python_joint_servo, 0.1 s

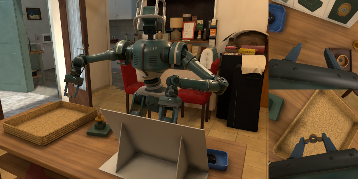R joints 63 66 -62 110 -117 75 -6, 517 -319 180, 47 2 -88, 66 -67 34, 51. L joints 30 58 -36 121 -137 83 49, 471 298 116, 49 5 -87, 8 -100 -1, 68. Torso joints 411. Base. Camera 1474 671 598, -84 -47 -28, -48 87 -2
right.servo_j([1.104, 1.148, -1.077, 1.924, -2.035, 1.314, -0.105])
right.gripper.move(0.051)
left.servo_j([0.515, 1.014, -0.620, 2.106, -2.396, 1.454, 0.853])
left.gripper.move(0.068)
torso.move(0.411)
base.move(0.000, 0.000, 0.000)

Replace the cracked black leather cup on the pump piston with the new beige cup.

right.servo_j([1.104, 1.148, -1.077, 1.923, -2.034, 1.313, -0.106])
right.gripper.move(0.041)
left.servo_j([0.527, 0.926, -0.690, 2.163, -2.453, 1.494, 0.854])
